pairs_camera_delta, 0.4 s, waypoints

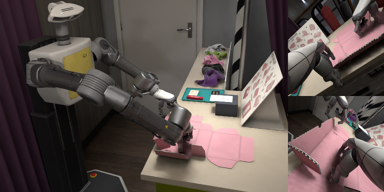R 170 221 1239, 7 90 43, 33 -43 84, 30, tips 15 19 121, 17 82 123, 7 47 80, -11 43 71. L 139 102 1432, 26 90 34, -91 10 41, 30, tips 14 -18 122, 16 -83 123, 7 -47 80, -11 -43 71. Base. Camera 1581, -7 -91 -41

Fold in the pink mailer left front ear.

R: position x=+0 y=+11 z=+4 rotation rx=+0.1 ry=+0.0 rz=+0.1 grip=-1 thumb thumb_x=+0 thumb_y=+1 thumb_z=+3 index index_x=-1 index_y=+1 index_z=+2 middle middle_x=+0 middle_y=+0 middle_z=+1 ring ring_x=-1 ring_y=+0 ring_z=+0 | L: position x=+5 y=+2 z=-2 rotation rx=+0.0 ry=+0.0 rz=+0.1 grip=+1 thumb thumb_x=+0 thumb_y=+1 thumb_z=-1 index index_x=+0 index_y=+0 index_z=+0 middle middle_x=+0 middle_y=+0 middle_z=+0 ring ring_x=+0 ring_y=+0 ring_z=+0 | base forward=+0 left=+0 turn_left=+0.0
